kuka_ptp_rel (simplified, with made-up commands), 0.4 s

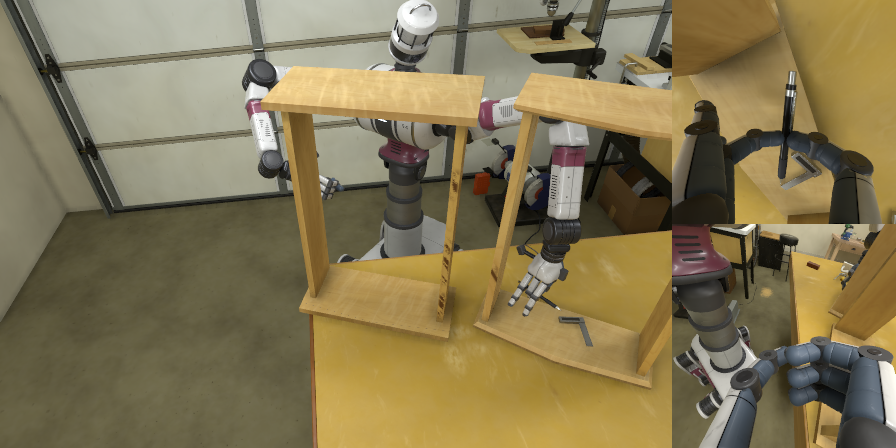R joints 116 27 44 99 6 -63 -44, 386 -14 239, -58 68 -45, 65 72 25, 0, tips 0 1 145, 23 11 108, 0 11 108, -23 11 108. L joints 163 53 -49 103 -24 -24 -58, 285 635 75, 11 -2 -99, -96 24 -11, 2, tips 0 12 128, 23 -84 143, 0 -7 130, -23 -77 145. Torso joints 286. Camera 1290 853 1137, -54 -54 -64, -66 75 -7

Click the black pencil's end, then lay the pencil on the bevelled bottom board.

R: PTP_REL {A1 -0.19, A2 0.00, A3 -0.04, A4 -0.09, A5 -0.05, A6 -0.01, A7 -0.13}
L: PTP_REL {A1 -6.22, A2 7.54, A3 7.17, A4 -5.19, A5 2.54, A6 2.81, A7 -6.09}
L: GRIP(0.0)
SET_torso({t1 1.2})
